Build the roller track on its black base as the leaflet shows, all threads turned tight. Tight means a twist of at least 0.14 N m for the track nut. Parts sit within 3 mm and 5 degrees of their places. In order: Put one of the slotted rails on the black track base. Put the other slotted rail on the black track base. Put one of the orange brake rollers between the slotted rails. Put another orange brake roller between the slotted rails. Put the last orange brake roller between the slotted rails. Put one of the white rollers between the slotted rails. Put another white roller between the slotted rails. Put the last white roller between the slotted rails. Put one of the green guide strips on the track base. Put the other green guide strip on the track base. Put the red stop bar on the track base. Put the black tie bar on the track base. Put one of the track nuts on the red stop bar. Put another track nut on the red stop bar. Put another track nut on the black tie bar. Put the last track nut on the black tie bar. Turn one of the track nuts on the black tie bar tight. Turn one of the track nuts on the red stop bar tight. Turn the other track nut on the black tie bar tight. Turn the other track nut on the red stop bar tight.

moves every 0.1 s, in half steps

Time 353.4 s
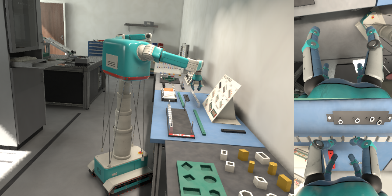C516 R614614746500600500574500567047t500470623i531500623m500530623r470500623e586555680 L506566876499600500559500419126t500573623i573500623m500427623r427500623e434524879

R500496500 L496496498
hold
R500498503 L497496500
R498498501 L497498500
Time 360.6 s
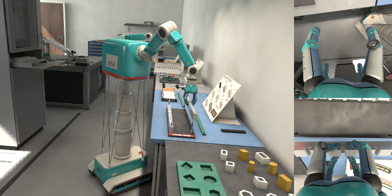C516 R576607610500600501574499567025t500482621i519500622m500520621r480500622e533497626 L506566876499600500559500419126t500573623i573500623m500427623r427500623e434524879

hold
R498496501502502499500
R498500504
R498502504
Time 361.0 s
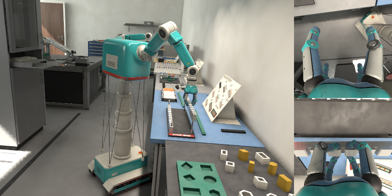C516 R576608611501600501575498566025t500482621i519500622m500520621r480500622e533498626 L506566876499600500559500419126t500573623i573500623m500427623r427500623e434524879

R497500502500502500500
R497500502
R498502501
R497504500
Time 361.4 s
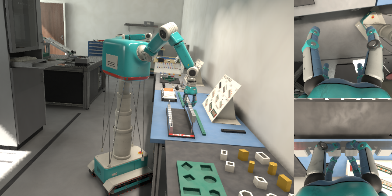C516 R575610611501600501576499566025t500482621i519500622m500520621r480500622e535499625 L506566876499600500559500419126t500573623i573500623m500427623r427500623e434524879

R497502500
R498496501
hold
hold
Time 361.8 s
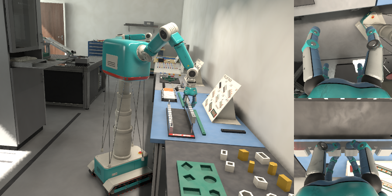C516 R575611611501600501575499566025t500482621i519500622m500520621r480500622e535499625 L506566876499600500559500419126t500573623i573500623m500427623r427500623e434524879

hold
R500494500
R498500501499500498500
R497504500
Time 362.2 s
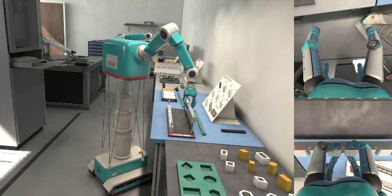C516 R575612611501600501576498565025t500482621i519500622m500520621r480500622e536500625 L506566876499600500559500419126t500573623i573500623m500427623r427500623e434524879

R497504500
R500502500
R498502501
R498500501
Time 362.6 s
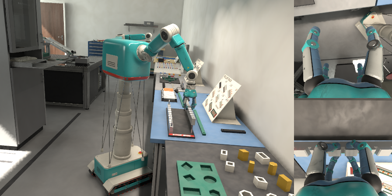C516 R575615611501600501576498566025t500482621i519500622m500520621r480500622e537501625 L506566876499600500559500419126t500573623i573500623m500427623r427500623e434524879

hold
hold
hold
R500508500
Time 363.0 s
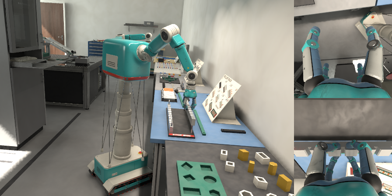C516 R575615611501600501576498566025t500482621i519500622m500520621r480500622e537501625 L506566876499600500559500419126t500573623i573500623m500427623r427500623e434524879

R500522500
R498530501
R498530501
R498530501
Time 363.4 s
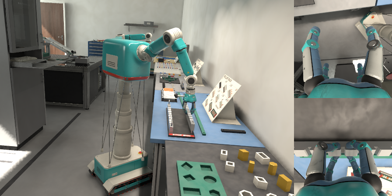C516 R575623611501600501576499565025t500482621i519500622m500520621r480500622e542506624 L506566876499600500559500419126t500573623i573500623m500427623r427500623e434524879

R498528501
R498520501
R498510501
R498502501
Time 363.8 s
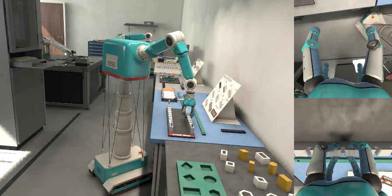C516 R575628611501600501576499565025t500482621i519500622m500520621r480500622e545510624 L506566876499600500559500419126t500573623i573500623m500427623r427500623e434524879

hold
L498498501
hold
R498498501t500518490i471499481m499471480r530499480
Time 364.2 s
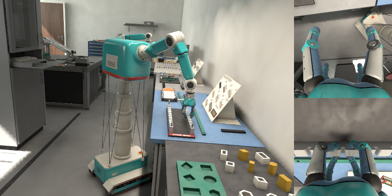C516 R575629611501600501576498565025t500482621i519500622m500520621r480500622e546511624 L506566876499600500559500419126t500573623i573500623m500427623r427500623e434524879

R498500501t500507497i489500495m500489495r511500495
Rt500499500i501500500m500501500r499500500
Rt500498500i502500500m500502500r498500500
Rt500497500i503500500m500503500r497500500
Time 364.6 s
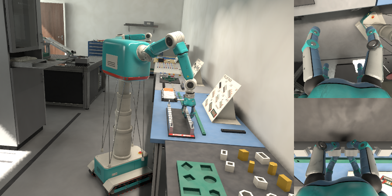C516 R575629611502600501576498565030t500479622i521500622m500522622r478500622e546511624 L506566876499600500559500419126t500573623i573500623m500427623r427500623e434524879

Ri503500500m500503500
Rr498500500
hold
Rm500499500
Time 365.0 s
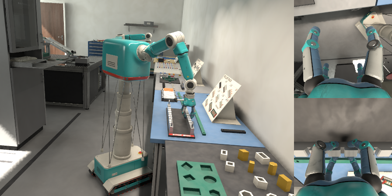C516 R575629611501600501576499565034t500477622i524500622m500525622r476500622e546511624 L506566876499600500559500419126t500573623i573500623m500427623r427500623e434524879

R499498498m500499500r499500500
R499500498t500498500i502500500m500501500r498500500
hold
hold
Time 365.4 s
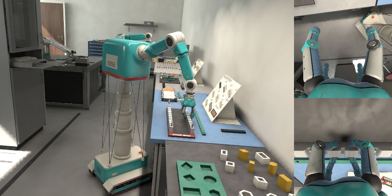C516 R575629611501600501576499565036t500476622i525500622m500525622r474500623e546511624 L506566876499600500559500419126t500573623i573500623m500427623r427500623e434524879

Rt500499501i501500501m500501501
Rt500498501i501500501m500501501
R500484500i501500501m500501501
R502464499m500501500
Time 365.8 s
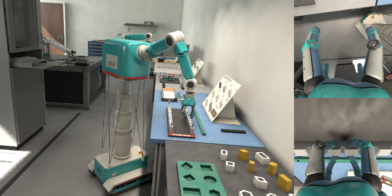C516 R575627611501600501575499566039t500474623i527500623m500526623r474500623e545510624 L506566876499600500559500419126t500573623i573500623m500427623r427500623e434524879

R512450513500496500500t500498500i501500500m500502500r498500500
R531448542500490500500i501500500
R548462566500484500500
R561482580500478500500
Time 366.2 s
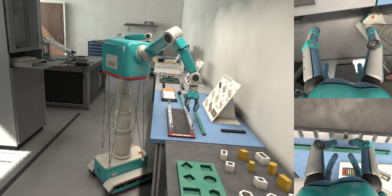C516 R583618621501600501569499572042t500472623i527500623m500528623r472500623e542505625 L506566876499600500559500419126t500573623i573500623m500427623r427500623e434524879

R566494588500476500500
R568498589500478500500
R566498590502478499500
R564498592502478499500
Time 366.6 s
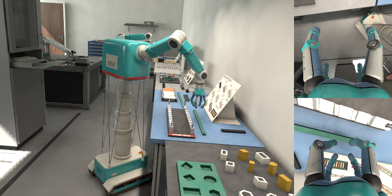C516 R598618641501600501555498583043t500472623i528500623m500528623r472500623e549511627 L506566876499600500559500419126t500573623i573500623m500427623r427500623e434524879

R562496591500478500500
R557496592499476498500
R552498598502476499500
R544498601500476500500
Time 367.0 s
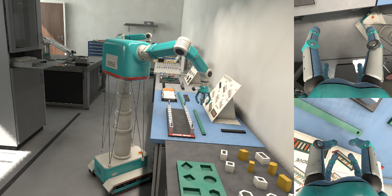C516 R610618661501600502540498592043t500472623i528500623m500528623r472500623e559520630 L506566876499600500559500419126t500573623i573500623m500427623r427500623e434524879

R539498605500476500500
R532498605500476500500
R526498607500476500500
R520496609499478498500
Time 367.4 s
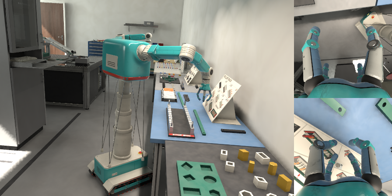C516 R617618684500600501522499597043t500472623i528500623m500528623r472500623e569530638 L506566876499600500559500419126t500573623i573500623m500427623r427500623e434524879

R513496609500478497500e546534556
R506498610500478500500e544528560
R500498612500476500500
R495500612500476500500
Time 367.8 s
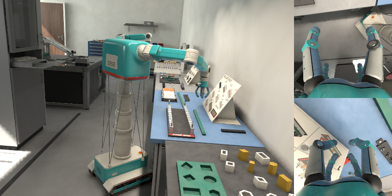C516 R618619708500600501505499600043t500472623i528500623m500528623r472500623e579538651 L506566876499600500559500419126t500573623i573500623m500427623r427500623e434524879

R491496610500478500500
R486496609500478500500
R477496608500478500500
R472498607500476500500
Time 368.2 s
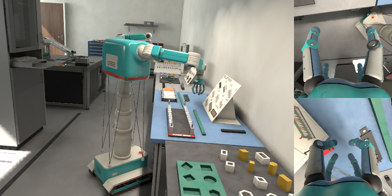C516 R615618732500600501488499599043t500472623i528500623m500528623r472500623e585544667 L506566876499600500559500419126t500573623i573500623m500427623r427500623e434524879

R466498606500476500500
R461498603502478499500e513512582
R452498600502478499500
R446496596500478500500
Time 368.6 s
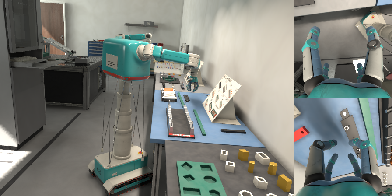C516 R606619754500600501471499596043t500472623i528500623m500528623r472500623e588547684 L506566876499600500559500419126t500573623i573500623m500427623r427500623e434524879

R440496594500480500500
R436496592500480500500
R430498588500480500500
R428496585500480500500
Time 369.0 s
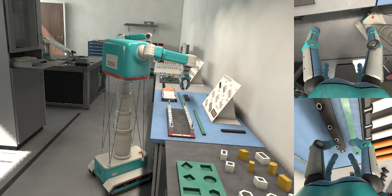C516 R592619774500600500457500590043t500472623i528500623m500528623r472500623e586550701 L506566876499600500559500419126t500573623i573500623m500427623r427500623e434524879

R426496581500480500500e481506576
R424496583502480499500e476504579
R423498581500480500500e470504581
R423498581500480500500e464504583
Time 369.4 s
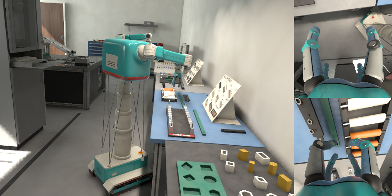C516 R576619791500600500444500583043t500472623i528500623m500528623r472500623e581551719 L506566876499600500559500419126t500573623i573500623m500427623r427500623e434524879

R425498580500480500500e457504581
R427496576500482500500
R439502562500484500500
R459514539502490499500
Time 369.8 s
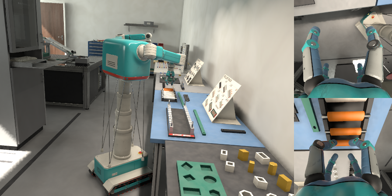C516 R562620807500600499434500575043t500472623i528500623m500528623r472500623e571552735 L506566876499600500559500419126t500573623i573500623m500427623r427500623e434524879

R480516520503494500500
hold
R498500501500500500500
hold
